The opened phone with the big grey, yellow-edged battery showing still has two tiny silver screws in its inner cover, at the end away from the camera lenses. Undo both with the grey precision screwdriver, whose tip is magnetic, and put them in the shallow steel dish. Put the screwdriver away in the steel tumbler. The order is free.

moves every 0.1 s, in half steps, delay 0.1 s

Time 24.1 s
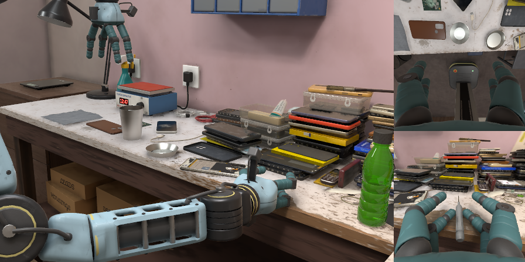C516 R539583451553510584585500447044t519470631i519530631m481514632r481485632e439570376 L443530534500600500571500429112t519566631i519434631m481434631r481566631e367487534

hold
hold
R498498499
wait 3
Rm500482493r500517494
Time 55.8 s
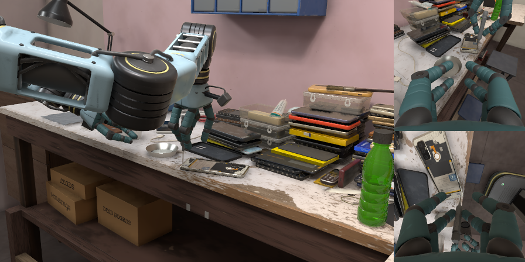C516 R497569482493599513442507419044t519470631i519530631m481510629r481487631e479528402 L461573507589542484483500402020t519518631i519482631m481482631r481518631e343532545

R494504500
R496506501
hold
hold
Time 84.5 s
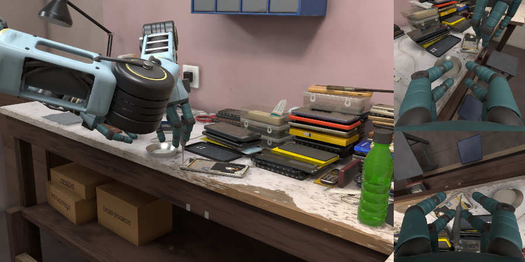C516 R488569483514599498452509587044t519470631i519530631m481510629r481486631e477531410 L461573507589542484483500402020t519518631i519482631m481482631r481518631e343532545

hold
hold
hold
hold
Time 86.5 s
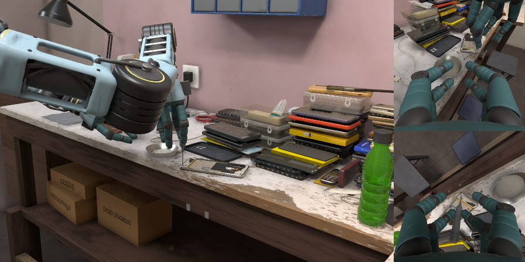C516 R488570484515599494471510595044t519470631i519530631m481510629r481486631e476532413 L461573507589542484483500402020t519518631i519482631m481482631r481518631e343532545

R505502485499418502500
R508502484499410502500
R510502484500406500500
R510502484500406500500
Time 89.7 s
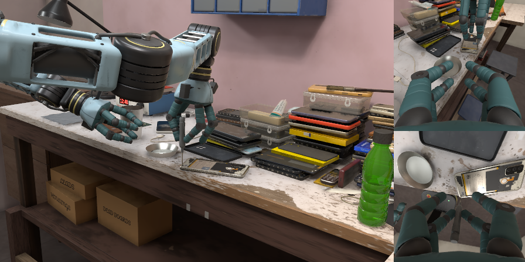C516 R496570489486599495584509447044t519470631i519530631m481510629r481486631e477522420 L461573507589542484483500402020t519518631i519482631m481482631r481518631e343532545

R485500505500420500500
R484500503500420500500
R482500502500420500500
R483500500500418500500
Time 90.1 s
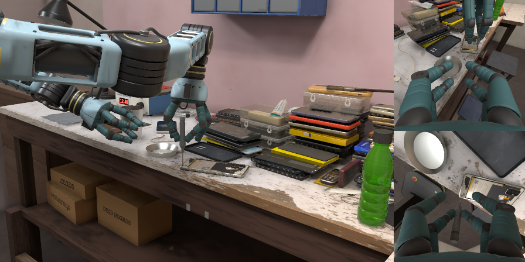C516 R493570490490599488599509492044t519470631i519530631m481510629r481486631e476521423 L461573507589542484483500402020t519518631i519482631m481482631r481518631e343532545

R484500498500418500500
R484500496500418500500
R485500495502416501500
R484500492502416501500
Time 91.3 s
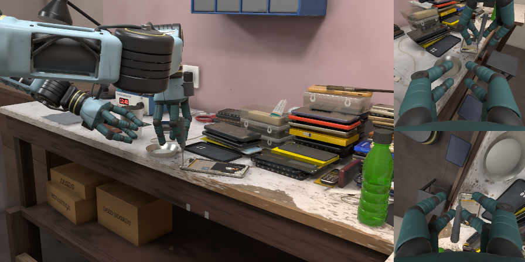C516 R488570487509599487531509595044t519470631i519530631m481510629r481486631e478519418 L461573507589542484482500402020t519518631i519482631m481482631r481518631e343532545

hold
hold
hold
R498494499
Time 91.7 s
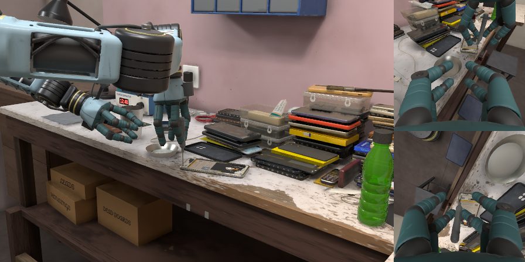C516 R488570487509599488527509596044t519470631i519530631m481510629r481486631e478519417 L461573507589542484483500402020t519518631i519482631m481482631r481518631e343532545

R500486500500504500500
R501482503500524500500
R504484508500550500500
R509490512500586500500
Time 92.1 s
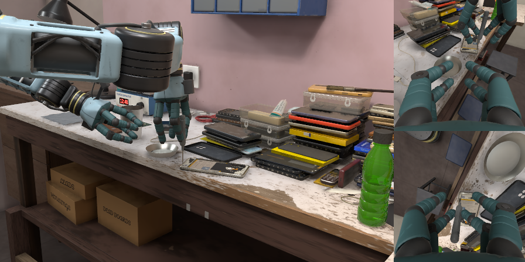C516 R488569487509599487530509595044t519470631i519530631m481510629r481486631e478518417 L461573507589542484483500402020t519518631i519482631m481482631r481518631e343532545

R514494516500618500500
R519498513500640500500
R522498510501650498500
R523500506501652498500
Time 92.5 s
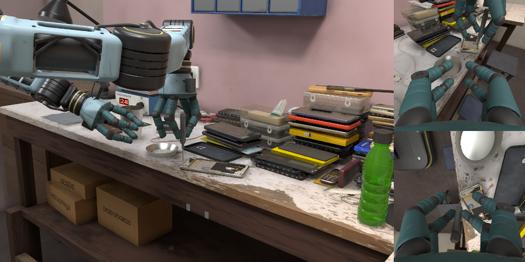C516 R490568489501599484575510566044t519470631i519530631m481510629r481486631e477518422 L461573507589542484483500402020t519518631i519482631m481482631r481518631e343532545

R523500500501652498500
R523500495501654498500
R523498489500654500500
R523498485500654500500
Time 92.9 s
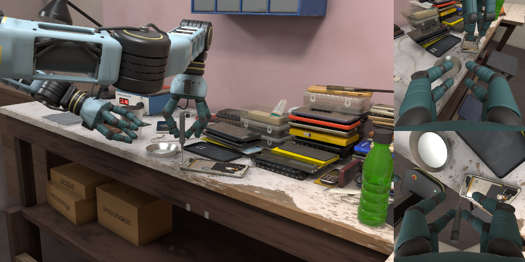C516 R494568490489599490598509480044t519470631i519530631m481510629r481486631e476519423 L461573507589542484483500402020t519518631i519482631m481482631r481518631e343532545

R518498479500654500500e512522455
R513500475500654500500
R509500474500654500500
R504500472500654500500
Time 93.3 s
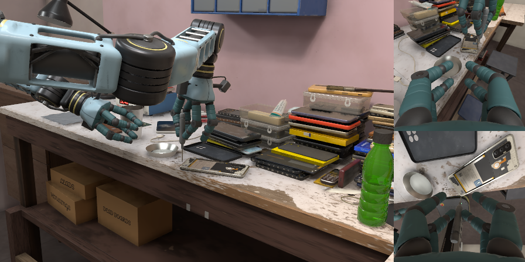C516 R497568487485599502551509415044t519470631i519530631m481510629r481486631e478522416 L461573507589542484482500402020t519518631i519482631m481482631r481518631e343532545

R499498472500654500500
R492498474500654500500
R488498474500654500500
R480498478500654500500
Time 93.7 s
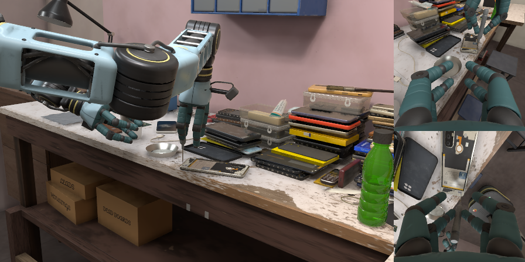C516 R497568483492599512472510405044t519470631i519530631m481510629r481486631e480525405 L461573507589542484482500402020t519518631i519482631m481482631r481518631e343532545

R477500481499654502500
R473500486500654500500
R474500491502656501500
R472498496502656501500
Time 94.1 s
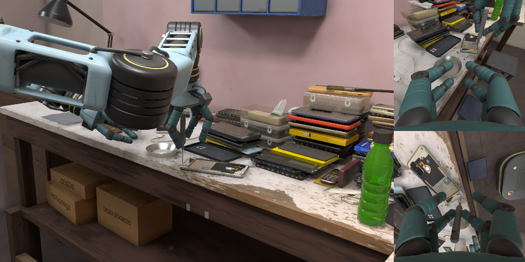C516 R495568481502599515416510447044t519470631i519530631m481510629r481486631e480526398 L461573507589542484482500402020t519518631i519482631m481482631r481518631e343532545

R471498502502656501500
R471498509500654500500
R474500512500654500500
R479500518500654500500
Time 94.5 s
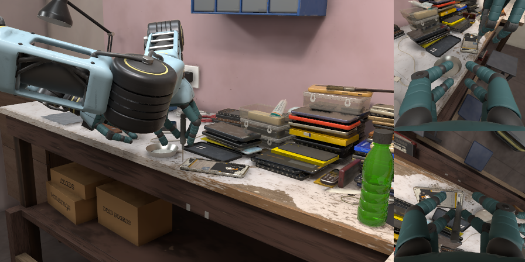C516 R491568480513599509404510527044t519470631i519530631m481510629r481486631e479528400 L461573507589542484483500402020t519518631i519482631m481482631r481518631e343532545

R482500519500652500500
R487498519500632500500
R490498516500606500500
R494500511501566498500
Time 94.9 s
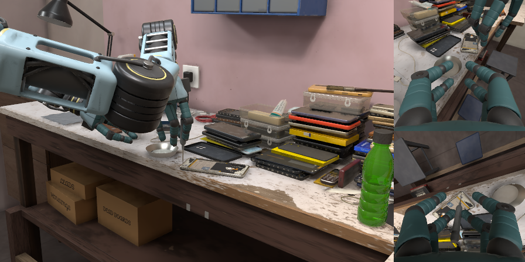C516 R488569483515599497453510588044t519470631i519530631m481510629r481486631e477531410 L461573507589542484483500402020t519518631i519482631m481482631r481518631e343532545

R496500505501536498500
hold
hold
hold
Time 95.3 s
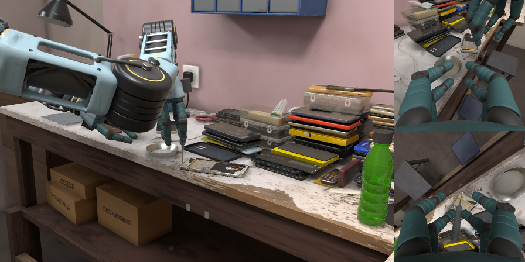C516 R488569484514599493481510598044t519470631i519530631m481510629r481486631e476532414 L461573507589542484483500402020t519518631i519482631m481482631r481518631e343532545

hold
R500504500
R500506500502498501500
R500510500
R500510500
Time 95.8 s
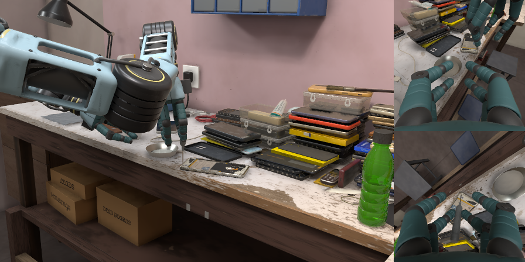C516 R488569485514599493481509598044t519470631i519530631m481510629r481486631e476532414 L461573507589542484483500402020t519518631i519482631m481482631r481518631e343532545

hold
hold
hold
R499504497500492500500
R499504496500482500500
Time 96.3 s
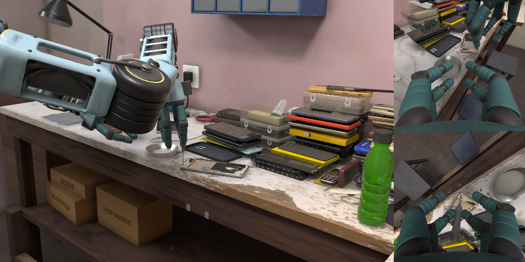C516 R488570485514599494480509598044t519470631i519530631m481510629r481486631e476532414 L461573507589542484483500402020t519518631i519482631m481482631r481518631e343532545

R499504491500464500500
R500504487500448500500
R503504486500430500500
R505504485500418500500
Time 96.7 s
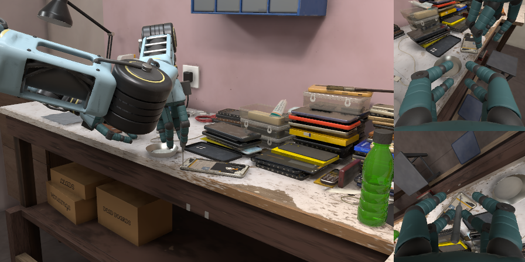C516 R488570484515599496466509594044t519470631i519530631m481510629r481486631e477532411 L461573507589542484482500402020t519518631i519482631m481482631r481518631e343532545

R508504484499410502500
R510504484499408502500
R509502486499406502500
R511504487500406500500
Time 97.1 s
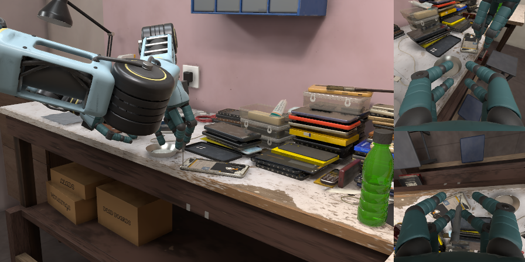C516 R489570482515599503429509570044t519470631i519530631m481510629r481486631e478531405 L461573507589542484482500402020t519518631i519482631m481482631r481518631e343532545

R512504490500406500500
R514504490500406500500
R515504493498404499500
R517504495498404499500
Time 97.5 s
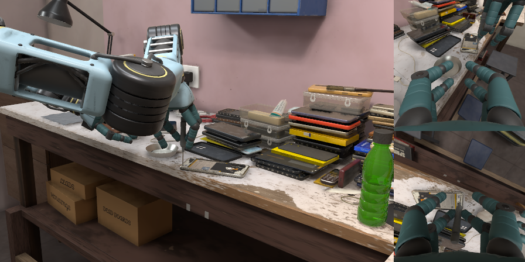C516 R491570481512599510404509527044t519470631i519530631m481510629r481486631e479529400 L461573507589542484482500402020t519518631i519482631m481482631r481518631e343532545

R516504497500404500500
R515504499500406500500
R515504501500406500500
R516504504500406500500
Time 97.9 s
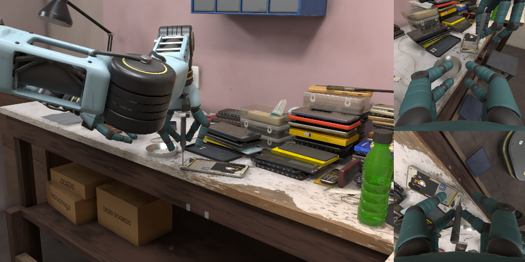C516 R494570480506599515403509477044t519470631i519530631m481510629r481486631e479528398 L461573507589542484483500402020t519518631i519482631m481482631r481518631e343532545

R515504505500406500500
R514504509500406500500
R511504510501404498500
R510504512501404498500
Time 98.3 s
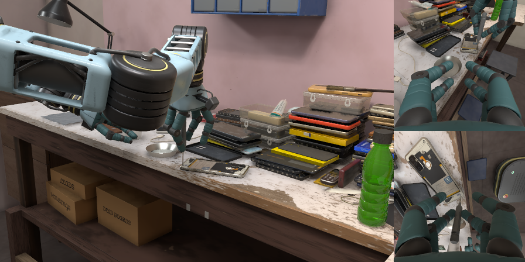C516 R496570481498599516426509433044t519470631i519530631m481510629r481486631e479527399 L461573507589542484483500402020t519518631i519482631m481482631r481518631e343532545

R508502513501404498500
R506502513501406498500
R503504514501406498500
R503504514499406497500
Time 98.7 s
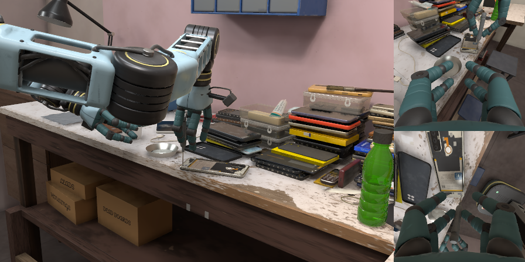C516 R497570483491599514462509408044t519470631i519530631m481510629r481486631e479526404 L461573507589542484483500402020t519518631i519482631m481482631r481518631e343532545

R501504515499406497500
R498504516501406498500
R496504516500406500500
R495504515500408500500
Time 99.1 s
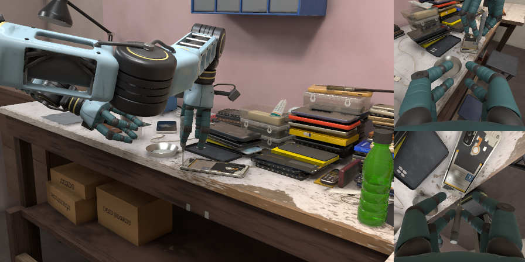C516 R498570486486599507517510402044t519470631i519530631m481510629r481486631e479525411 L461573507589542484483500402020t519518631i519482631m481482631r481518631e343532545

R493502514501410498500
R491504514501412498500
R490502511501414498500
R490504509501416498500
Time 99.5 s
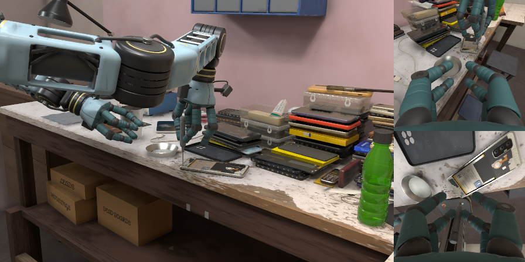C516 R497570488484599500561510421044t519470631i519530631m481510629r481486631e478523417 L461573507589542484483500402020t519518631i519482631m481482631r481518631e343532545

R488504509501416498500
R487504506501418498500
R485504505500418500500
R486504503500418500500
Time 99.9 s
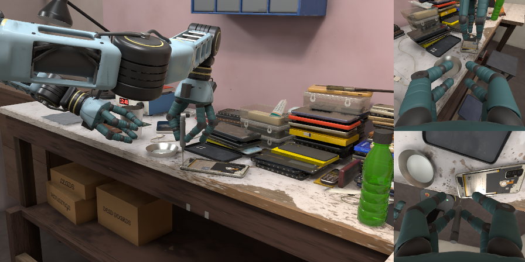C516 R495570490486599493589510455044t519470631i519530631m481510629r481486631e476521422 L461573507589542484483500402020t519518631i519482631m481482631r481518631e343532545

R484504503500418500500
R485504501500418500500
R485504501500418500500
R485504499500418500500
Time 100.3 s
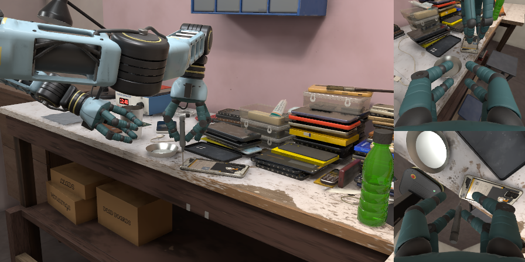C516 R493570490490599488600510497044t519470631i519530631m481510629r481486631e476520424 L461573507589542484483500402020t519518631i519482631m481482631r481518631e343532545

R484504496502416501500
R485504495502416501500
R484504492502414501500
R484504490500412500500
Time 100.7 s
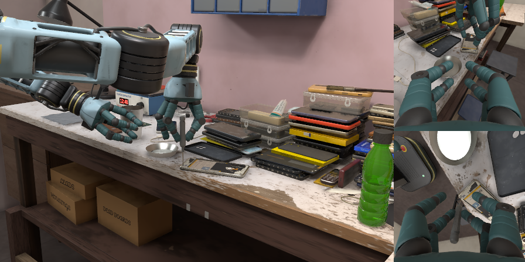C516 R492570490496599485593509535044t519470631i519530631m481510629r481486631e476520424 L461573507589542484483500402020t519518631i519482631m481482631r481518631e343532545

R485504488500410500500
R488504487500408500500
R488504485500408500500
R490504486499412502500
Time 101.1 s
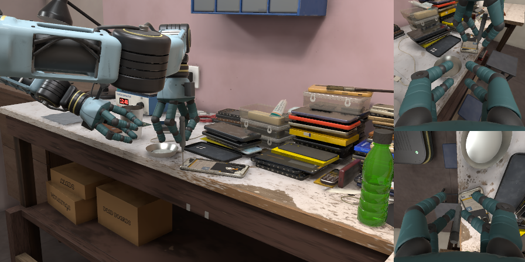C516 R489570489504599485563509577044t519470631i519530631m481510629r481486631e477519421 L461573507589542484482500402020t519518631i519482631m481482631r481518631e343532545

R493504489499436502500
R496504492499462502500
hold
hold
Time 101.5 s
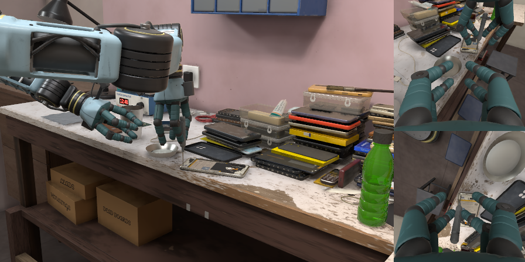C516 R488570487509599487530509595044t519470631i519530631m481510629r481486631e478519418 L461573507589542484482500402020t519518631i519482631m481482631r481518631e343532545

hold
hold
R499496497
R499488497502504501500
R502486501502522501500
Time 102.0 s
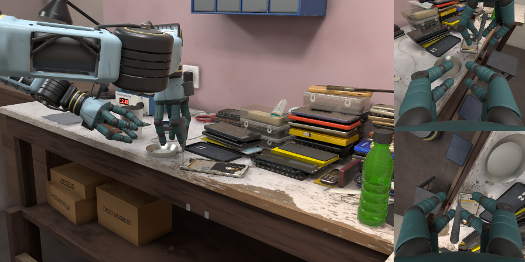C516 R488570487510599487527510596044t519470631i519530631m481510629r481486631e478518418 L461573507589542484483500402020t519518631i519482631m481482631r481518631e343532545

R504486506502550501500
R507490511500586500500
R512494515500618500500
R518498515500640500500
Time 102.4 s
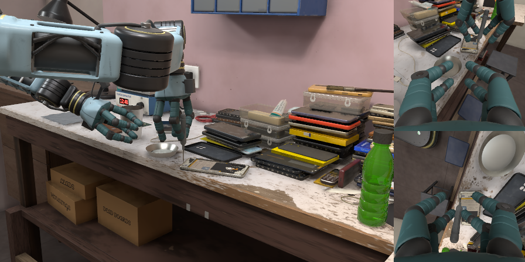C516 R489568488506599486546509588044t519470631i519530631m481510629r481486631e478518419 L461573507589542484483500402020t519518631i519482631m481482631r481518631e343532545

R521500512500650500500
R523500506500652500500
R525500501498652499500
R525498494498654499500
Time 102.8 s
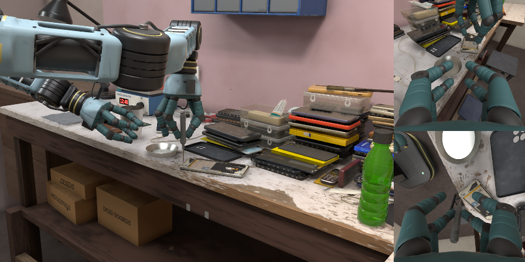C516 R492568490495599486595510531044t519470631i519530631m481510629r481486631e476519424 L461573507589542484483500402020t519518631i519482631m481482631r481518631e343532545

R523500489500654500500
R521500484501654498500
R518500481500654500500
R515500476500654500500
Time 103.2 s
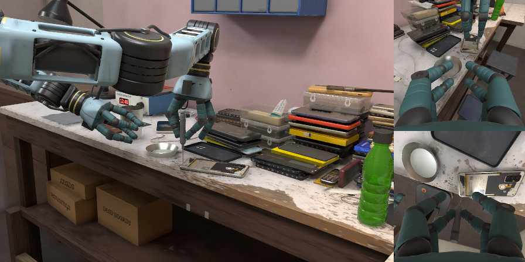C516 R496569489485599494587510452044t519470631i519530631m481510629r481486631e477520421 L461573507589542484483500402020t519518631i519482631m481482631r481518631e343532545

R509498474500654500500
R504500472500654500500
R498500471499654502500e507522432
R493500472499654502500
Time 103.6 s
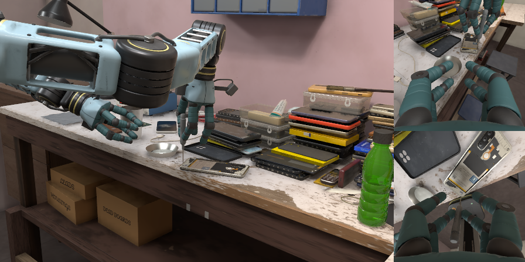C516 R498569486486599507523510403044t519470631i519530631m481510629r481486631e479523411 L461573507589542484482500402020t519518631i519482631m481482631r481518631e343532545

R488500474499654502500
R482498479499654502500
R477498481499654502500
R473500486499654502500
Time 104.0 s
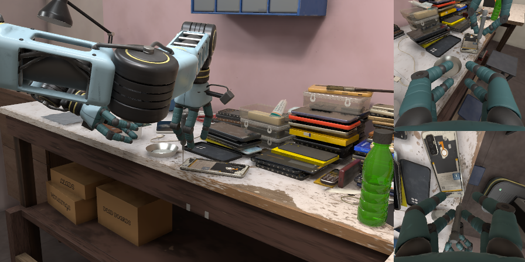C516 R497569483494599514453510412044t519470631i519530631m481510629r481486631e480525401 L461573507589542484482500402020t519518631i519482631m481482631r481518631e343532545

R472500490499656502500
R472500496500656500500
R471500502500656500500
R473500509500654500500
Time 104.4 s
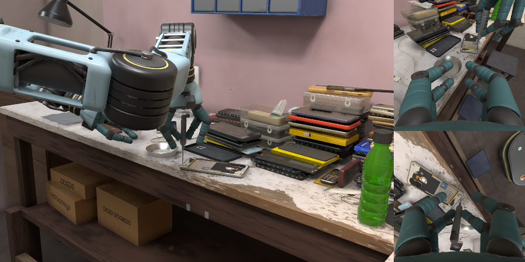C516 R494569480506599514404509475044t519470631i519530631m481510629r481486631e480527398 L461573507589542484482500402020t519518631i519482631m481482631r481518631e343532545

R474500514500654500500
R477500517500654500500
R482500519500652500500
R487498519500632500500
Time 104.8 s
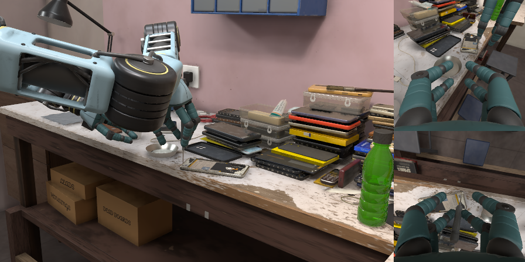C516 R490569482514599505417509554044t519470631i519530631m481510629r481486631e479529405 L461573507589543484483500402020t519518631i519482631m481482631r481518631e343532545

R490498516500606500500
R494500511500568500500
hold
hold
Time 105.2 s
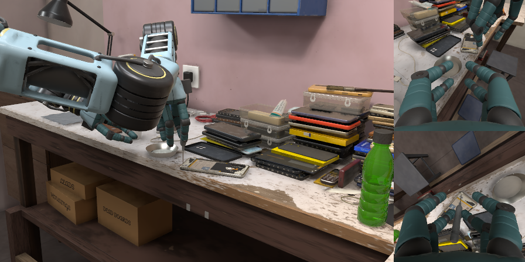C516 R488569484514599494474509596044t519470631i519530631m481510629r481486631e477531413 L461573507589542484483500402020t519518631i519482631m481482631r481518631e343532545

R498500499
hold
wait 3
R498500499498500499500
R498504499
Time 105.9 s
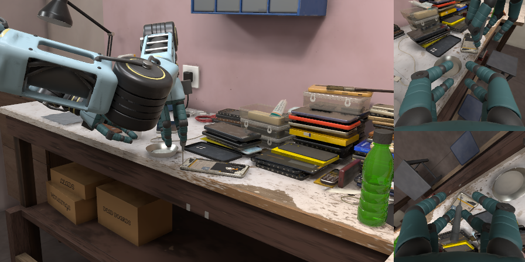C516 R488570485514599493480509598044t519470631i519530631m481510629r481486631e476531413 L461573507589542484483500402020t519518631i519482631m481482631r481518631e343532545

R498506499
hold
hold
hold
hold
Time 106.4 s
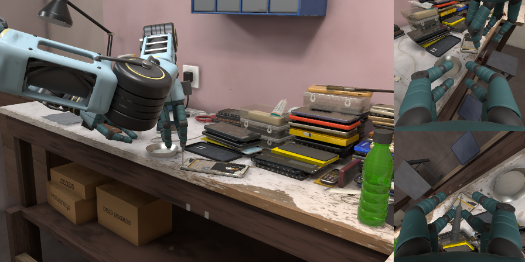C516 R488570485514599493480510598044t519470631i519530631m481510629r481486631e476531414 L461573507589542484483500402020t519518631i519482631m481482631r481518631e343532545

R499504497500494500500
R499504496500484500500
R499504491500464500500
R500504489500446500500
R503504486499430502500
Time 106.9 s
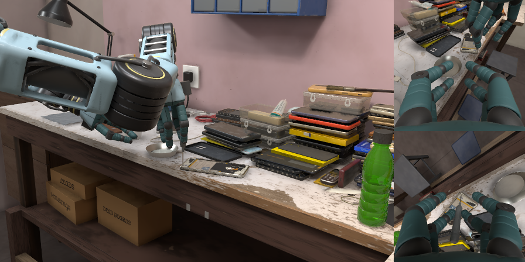C516 R488570484515599494474510596044t519470631i519530631m481510629r481486631e477531413 L461573507589542484483500402020t519518631i519482631m481482631r481518631e343532545

R505504485499418502500
R508502484499410502500
R508504484500406500500
R509504486500406500500
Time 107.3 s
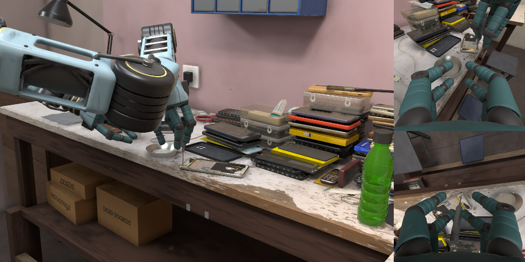C516 R489570482516599501434510574044t519470631i519530631m481510629r481486631e478530408 L461573507589542484482500402020t519518631i519482631m481482631r481518631e343532545

R511504487498406499500
R512502490498406499500
R514502490498404499500
R515504493500404500500
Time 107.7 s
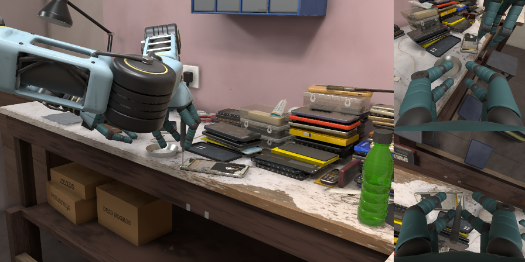C516 R491570481514599508406511533044t519470631i519530631m481510629r481486631e479529402 L461573507589542484482500402020t519518631i519482631m481482631r481518631e343532545

R515504495500404500500
R516504497498406499500
R516502497498406499500
R515502501498406499500
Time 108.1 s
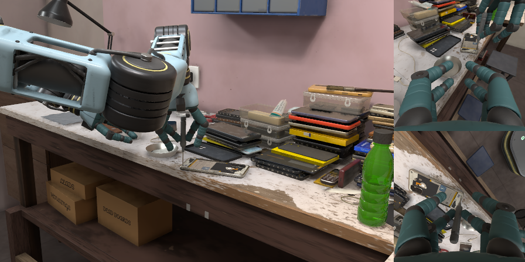C516 R493570480508599514402511484044t519470631i519530631m481510629r481486631e479527398 L461573507589542484483500402020t519518631i519482631m481482631r481518631e343532545

R514504503500406500500
R515504505500406500500
R514504507500404500500
R512502509498404499500
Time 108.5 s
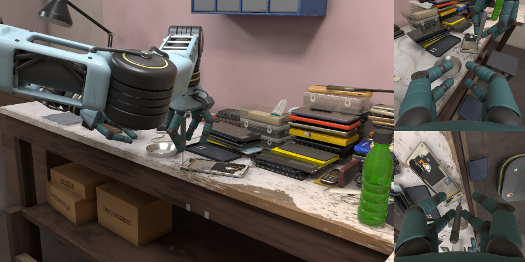C516 R495570481502599516418511444044t519470631i519530631m481510629r481486631e480526398 L461573507589542484483500402020t519518631i519482631m481482631r481518631e343532545

R510502512499404497500
R508504513499406497500
R506504513501406498500
R503504514500406500500
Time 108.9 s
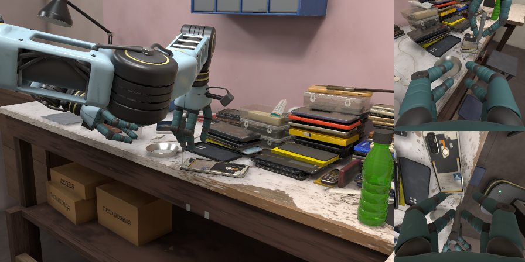C516 R497570483493599514462511408044t519470631i519530631m481510629r481486631e480526402 L461573507589542484483500402020t519518631i519482631m481482631r481518631e343532545

R503504514500406500500
R501502515500406500500
R498502516501404498500
R496502516501406498500
